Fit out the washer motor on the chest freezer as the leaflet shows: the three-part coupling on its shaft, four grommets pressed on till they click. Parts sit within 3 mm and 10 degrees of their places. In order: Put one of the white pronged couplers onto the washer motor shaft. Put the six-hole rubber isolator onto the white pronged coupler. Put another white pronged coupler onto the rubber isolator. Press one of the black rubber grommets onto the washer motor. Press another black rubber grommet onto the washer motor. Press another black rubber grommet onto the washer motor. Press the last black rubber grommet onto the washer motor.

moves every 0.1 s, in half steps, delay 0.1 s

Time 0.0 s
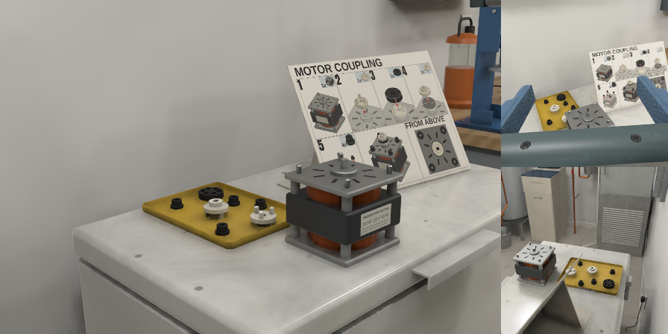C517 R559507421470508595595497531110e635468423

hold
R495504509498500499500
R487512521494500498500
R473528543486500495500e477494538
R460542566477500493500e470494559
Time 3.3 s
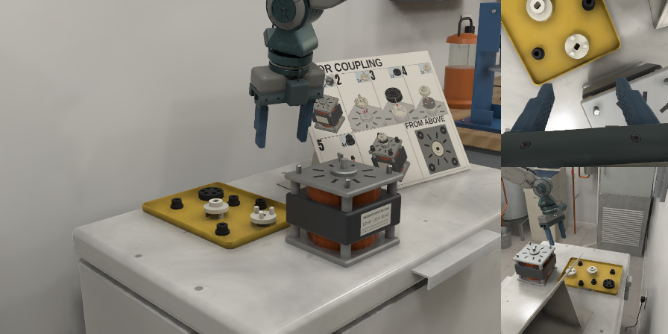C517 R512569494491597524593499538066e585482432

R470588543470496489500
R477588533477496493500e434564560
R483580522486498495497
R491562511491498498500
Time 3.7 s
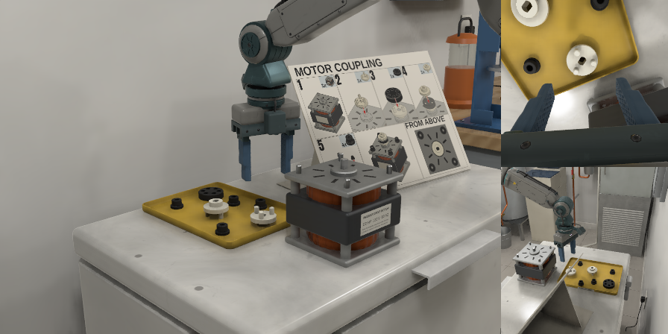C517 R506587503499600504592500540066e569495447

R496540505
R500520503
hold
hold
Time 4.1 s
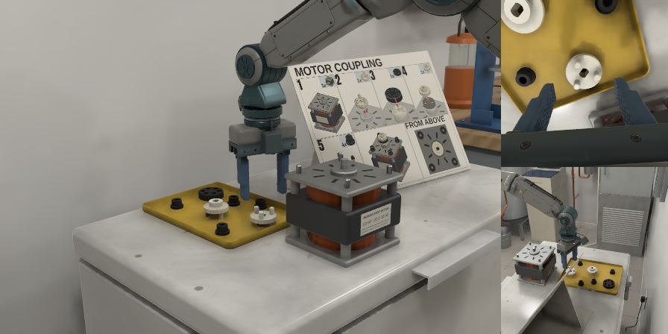C517 R505596504500600500591500541063e565500451

hold
hold
R500500500
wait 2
R500508500
R499518502501500498500
R500534503
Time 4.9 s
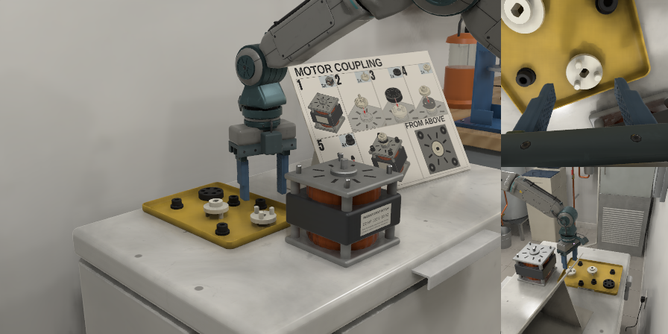C517 R505596504500600500591500541063e565500451

R499544502
R500548503
R499540502
R499530502
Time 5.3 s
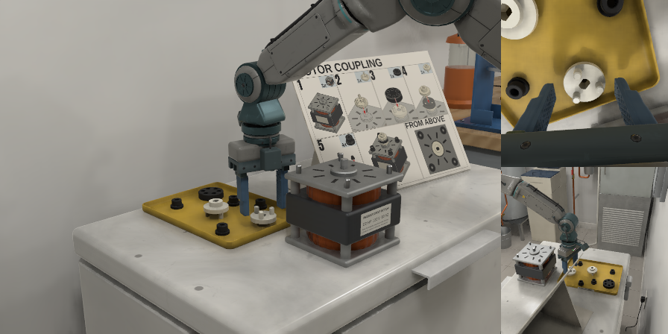C517 R505605505501600500591499541063e562504452

R500518500e490510496
R500508500
hold
hold
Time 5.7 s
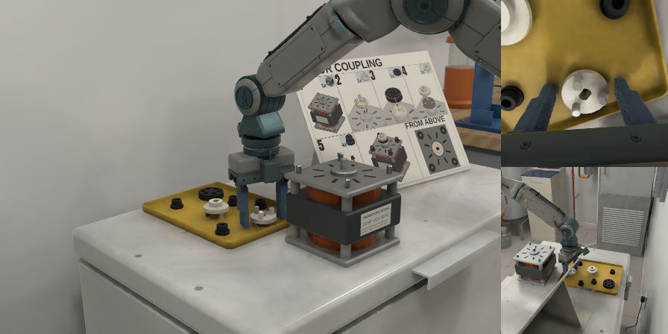C517 R505609505501600500591499541063e560506452

R502500501500500500476
hold
R500500500
hold
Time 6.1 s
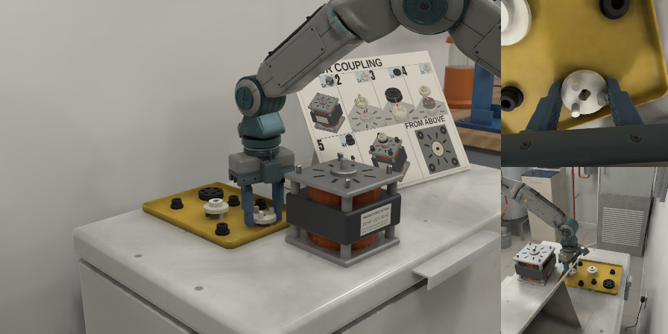C517 R505609505501600501591499541046e560506452

hold
R500500500500500500490
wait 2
R500484500
R500466500500502500500
R504440498500510500500
R505426497500522500500
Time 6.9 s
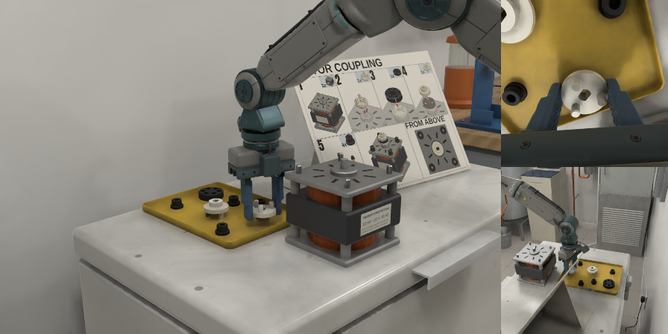C517 R505605505501600501592499540046e561505452

R507428495500544500500e517476478
R505442497500562500500e510488474
R507456495500570500500e505492473
R508460497500570500500e505492476
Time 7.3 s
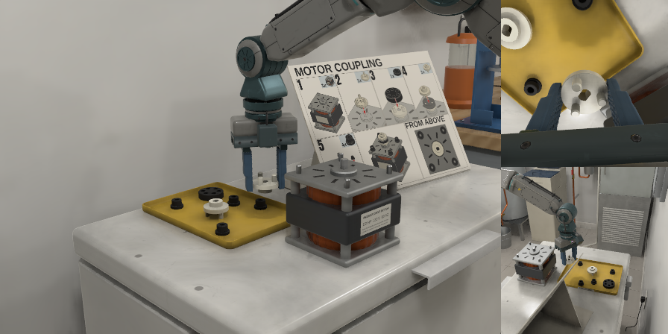C517 R505592504500600500600500508046e565500448

R511462494500572500500e504492477
R509466492500572500500e504494477
R509468492500572500500e504496477
R511468494500570500500e503496476
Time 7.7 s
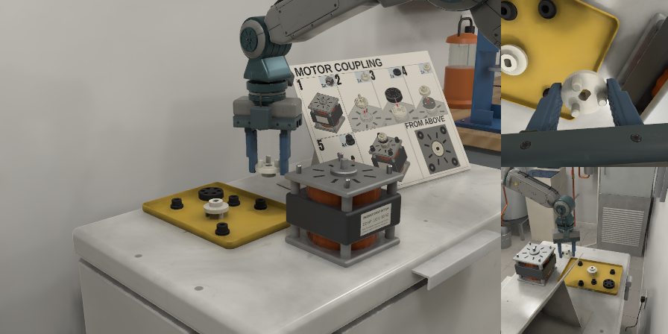C517 R507584503500600500591500459046e566498443

R512468492500570500500
R512470492500572500500
R514472491500572500500
R515474492500572500500e504500474
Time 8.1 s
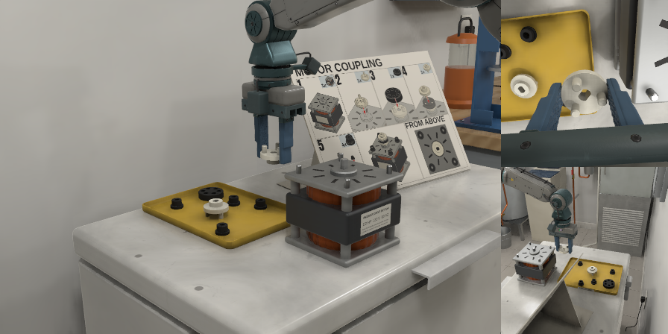C517 R510578501501600500560500420046e567497438

R515474489500572500500e501502472
R518476489501572498500
R518476489501570498500
R519478487500570500500
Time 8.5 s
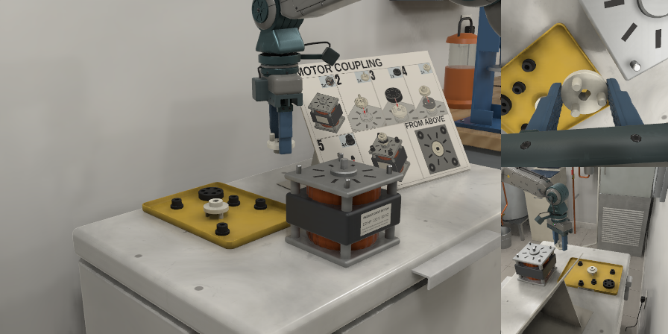C517 R513573499501600500514500401046e567497433

R519480487500572500500e504500471
R522482487500572500500e501504469
R522482487500572500500e502504467
R524484484500572500500e505502470
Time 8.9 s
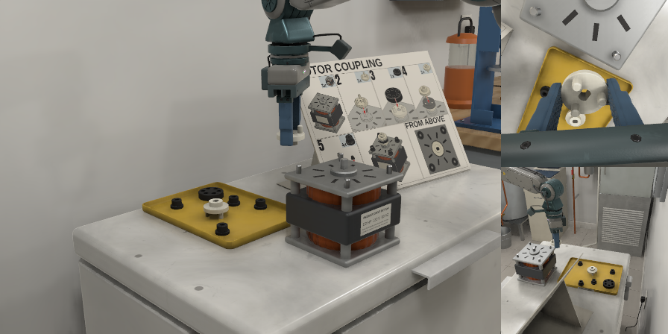C517 R516569497501600500471500404046e568496427

R524484484500570500500e506502468
R526488483500570500500e505504467
R527490481500572500500e503506466
R530492481500572500500e503508463
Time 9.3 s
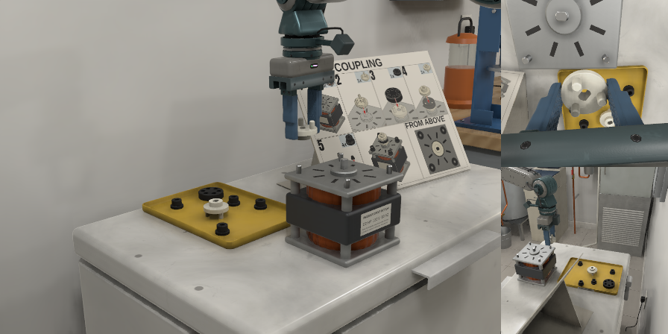C517 R522566494500600500424500435046e570497421

R531494480500572500500e503510463
R533496478500570500500e503512460
R535500478501570498500e503516457
R538506475501570498500e503518457
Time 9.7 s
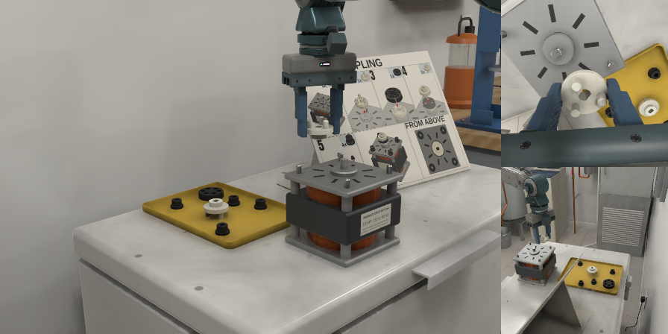C517 R528564489500600500402500479046e570499413

R539512473500558500500e506516457
R541518475500544500500
R530522481500524500500
R521524489
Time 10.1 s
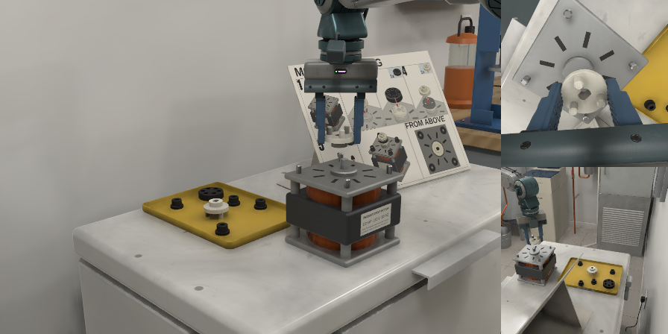C517 R535567485500600500401500514045e572502404

R510516495
hold
R500500500
hold
hold
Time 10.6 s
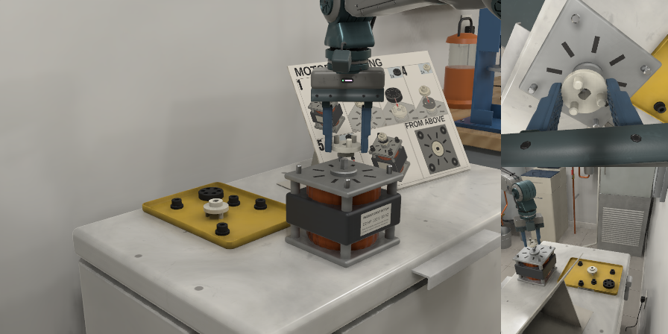C517 R538570483500600500402500518045e572502402

hold
R499502504500496500500
R496504507500488500500
R496506510500484500500
R499508507500488500500
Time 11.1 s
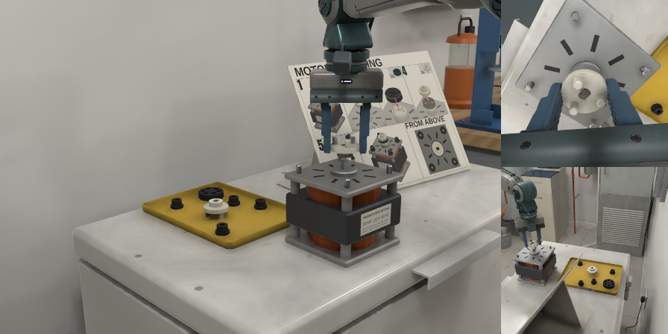C517 R537570484500600500401500513045e572502403

R500510503500494500500
R500510500
R500510500
R499512502
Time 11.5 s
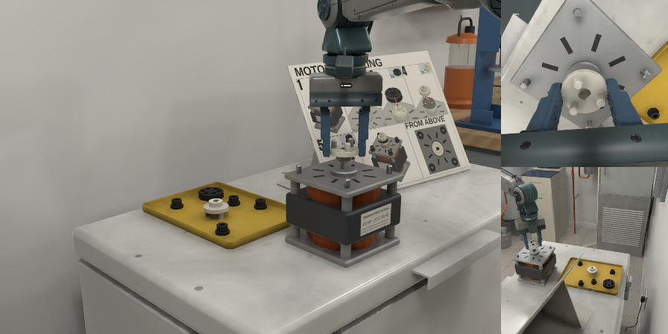C517 R537572485500600500400500509045e572502404

R499514502
R499510502
R499510502
R499510502
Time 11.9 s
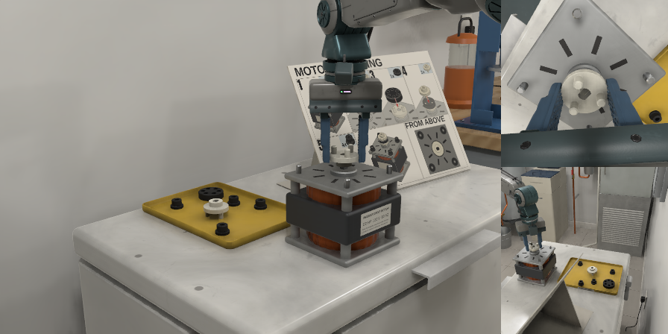C517 R537575485500600500400500509045e571502404

R500512503
R500512503e493508499
R499512502e493510499
R499500502e503498500
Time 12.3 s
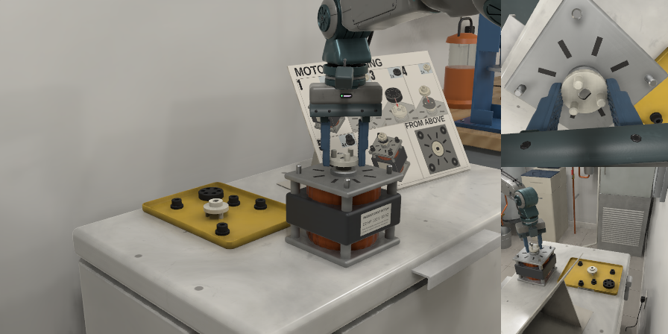C517 R537576485500600500400500509045e571503404

Re504496501
hold
hold
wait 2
R500500503500500500512
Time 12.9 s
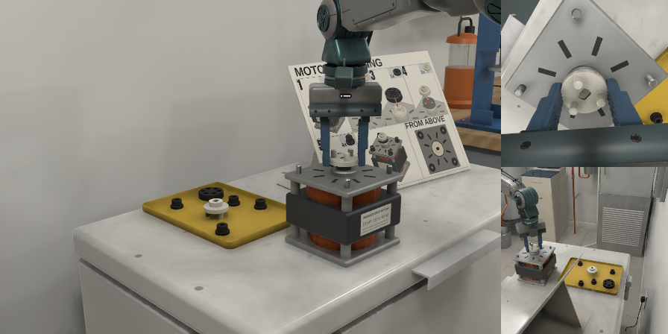C517 R537576485500600500400500509045e571503404

hold
hold
hold
R500492500
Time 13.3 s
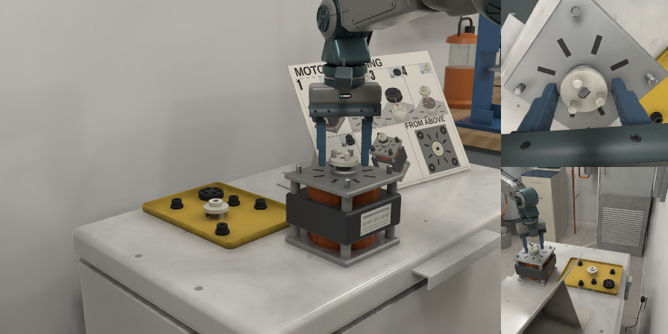C517 R537576485500600500400500509057e571503405

R500478500
R497450503
R493422508
R484410518499488502500e513472527
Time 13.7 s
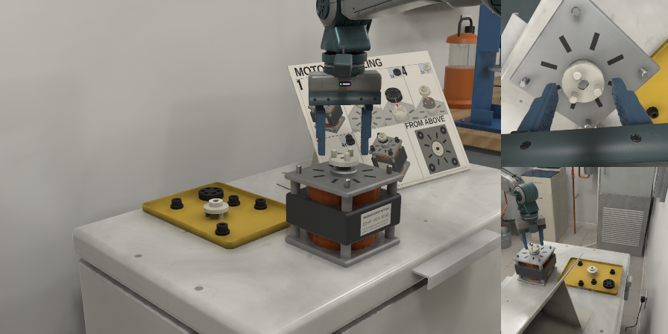C517 R537569485500600500400500509057e572501405

R471418530496464502500e506470551
R460442539493444505500e500470569
R455466545492432506500e495474578
R453486544493430508500e492484576
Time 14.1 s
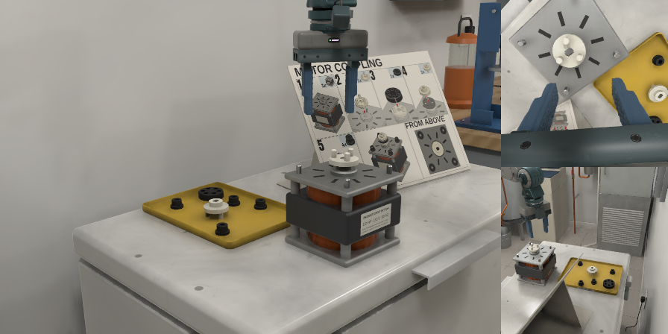C517 R530555491499600497402498482057e574495414

R455498543496430510500e492490570
R456508541498430514500e491496562
R459512538500430516500
R460516537502430515500
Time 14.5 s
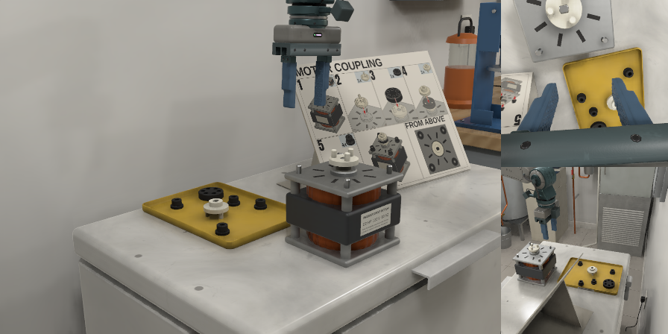C517 R521555500494600492423490437057e572493428

R460518534505430518500
R463518534508432518503e495502539
R465520533511432518500e494506532
R464522532514432518500e493506529
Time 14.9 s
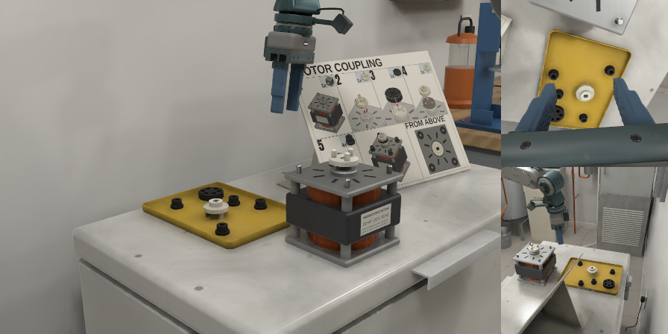C517 R513558507487599492462487408060e571493438

R467522532517432517500e498504527
R468522533521434516500e499502523
R467522532524434515500e498504520
R467522532526436512500
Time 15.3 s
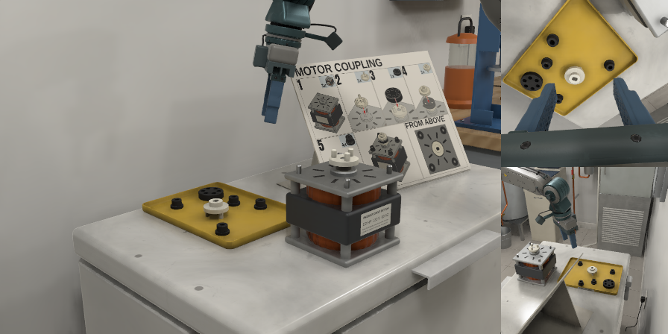C517 R506563513479598496509498400060e570494444

R469524532529436509500
R469526532532436506503
R469526532533436505500
R469526532536438502500e486514507
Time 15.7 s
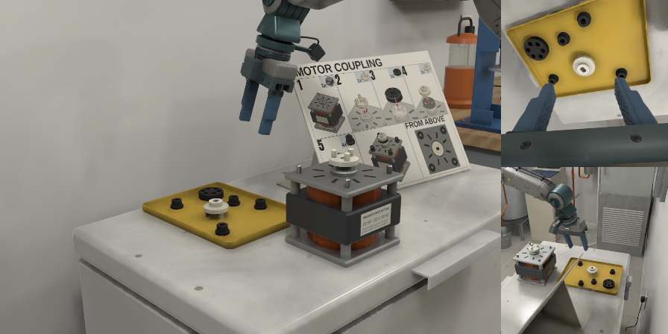C517 R500568520473596504551518416063e569495448

R469526532537440498500
R471528530538440493500
R471530533538440490500
R472530534537442485500
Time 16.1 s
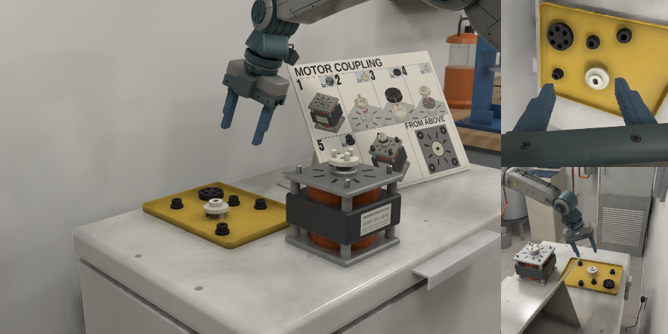C517 R494574526471594516581534452063e566498449

R470532535537442482500
R470534535537444476500e469540508
R471536536537444474500e465546507
R470540537534446471500e464554511
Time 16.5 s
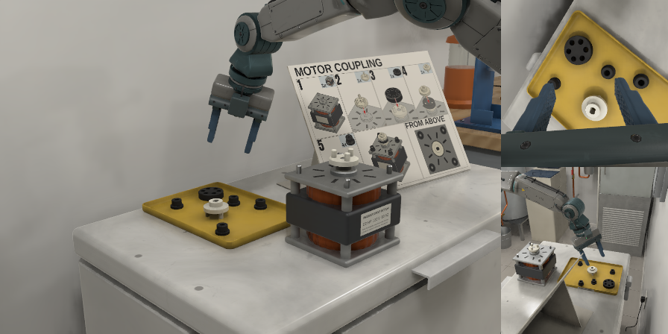C517 R488581533475592529596527496063e562504452

R467544540532446467500
R466548542526456470500
R464554538517470480500
R471550530509486489500
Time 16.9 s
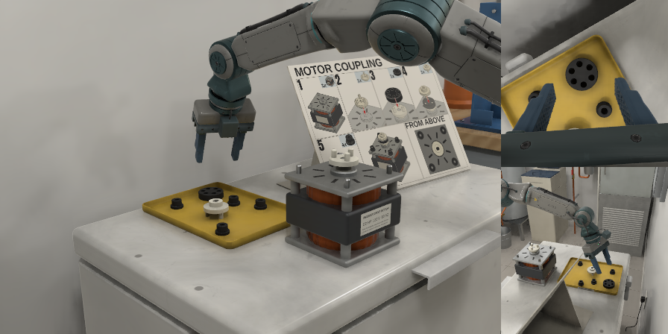C517 R482589540482590539595506531063e554517456

R482540521
R489522509
R496508505499500502500
hold
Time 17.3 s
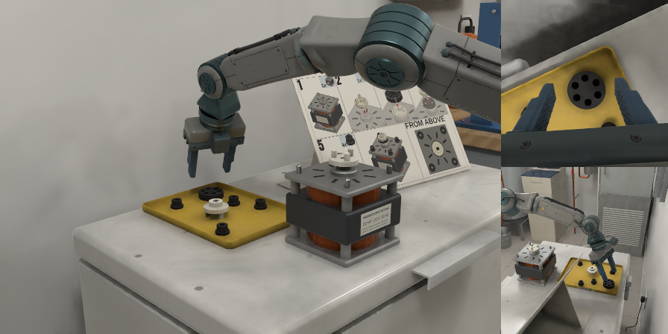C517 R478597545484590541593500537063e551526461

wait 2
R501500498
hold
R500504500
R500510500
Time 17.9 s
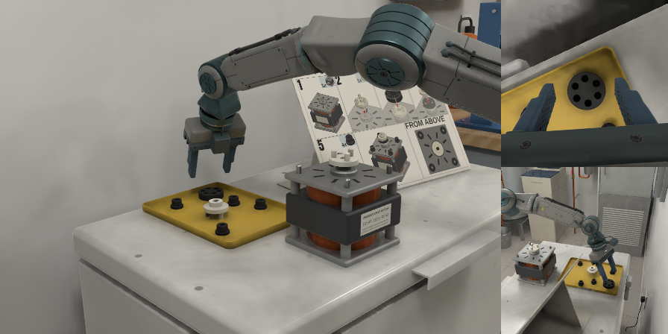C517 R478597545483590541593500537063e551526462

R502524501501500498500
R502536501
R500544500
R502540501
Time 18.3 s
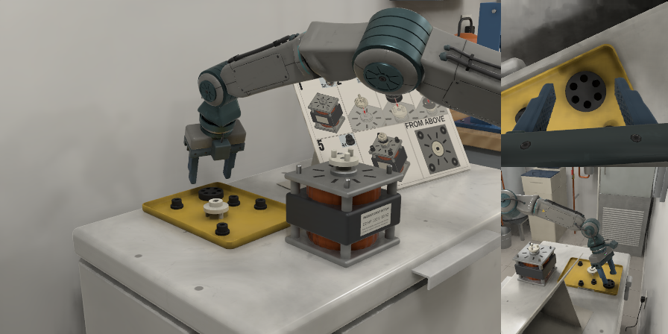C517 R478600545484590541593500537063e550528462

R502532501e493518496
R502522501
R500512500
hold
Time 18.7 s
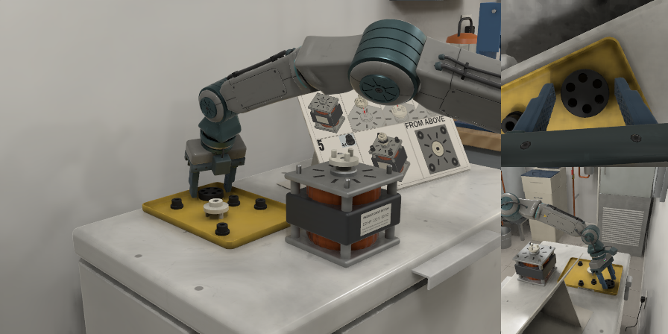C517 R478608545484590541593500537063e549531461

hold
R500500500500498500485
hold
R500500500500500500500
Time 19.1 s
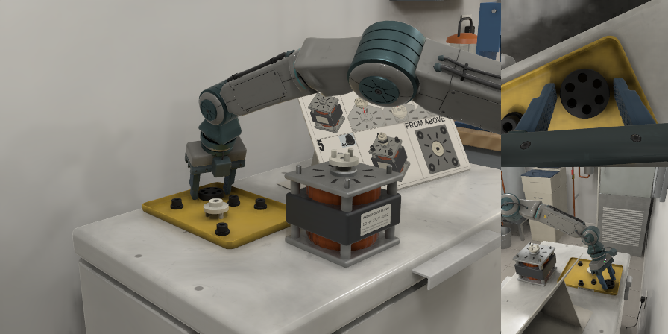C517 R478609545484590541593500537051e549532462

hold
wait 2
R500486500
R503468497
R513440488
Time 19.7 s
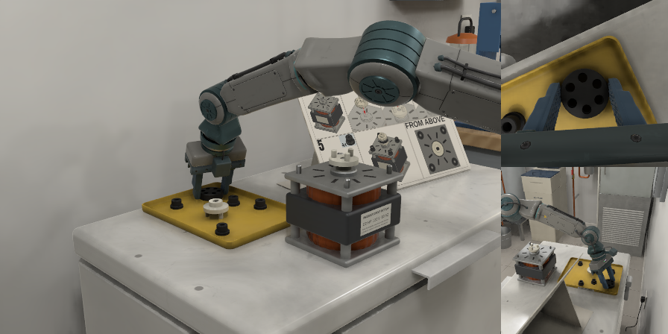C517 R478609545484590541593499537050e549531462

R527420473
R541412459500504500500
R552420447500506500500e530420433
R560430441500508500500e535424427
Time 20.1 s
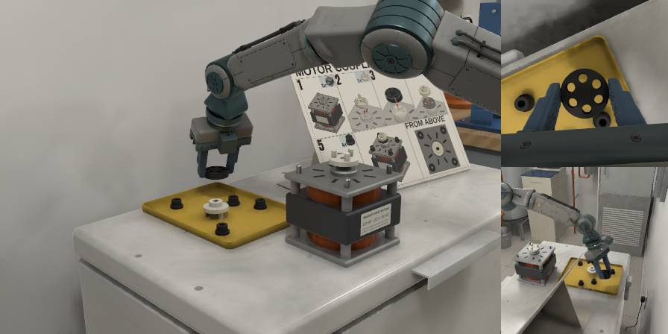C517 R483594540484589542593500537050e553519456

R564434436500510500500e541426426
R568438435498512499500e545430428
R569444433498512499500e548436427
R572450430500512497500e553442427
